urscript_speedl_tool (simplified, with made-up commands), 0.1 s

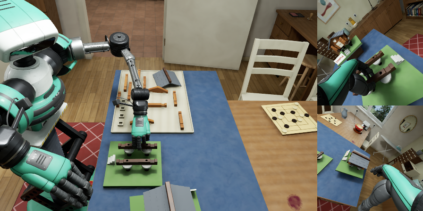R -204 514 309, 0 100 0, 99 0 -13, 96, tips 15 -12 123, 21 106 124, 4 106 125, -13 107 122, -28 104 102. L -69 827 712, 3 100 -4, -2 4 100, 11, tips 15 -34 124, 24 -60 125, 6 -60 125, -10 -42 56, -22 -41 52. Base. Camera 915, 2 64 76, 100 -3 0

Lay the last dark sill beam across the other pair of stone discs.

right: speedl(in_tool([0.000, 0.000, 0.000, 0.00, 0.00, 0.00]), a=5)
right: rq_move(0)
right: set_thumb([0.000, 0.000, 0.000])
right: set_index([0.000, 0.000, 0.000])
right: set_middle([0.000, 0.000, 0.000])
right: set_ring([0.000, 0.000, 0.000])
right: set_little([0.000, 0.000, 0.000])
left: speedl(in_tool([-0.001, 0.000, 0.022, 0.00, 0.00, 0.00]), a=5)
left: rq_move(255)
left: set_thumb([0.000, 0.000, 0.000])
left: set_index([0.000, 0.000, 0.000])
left: set_middle([0.000, 0.000, 0.000])
left: set_ring([0.000, 0.000, 0.000])
left: set_little([0.000, 0.000, 0.000])
set_base([0.000, 0.000, 0.00])
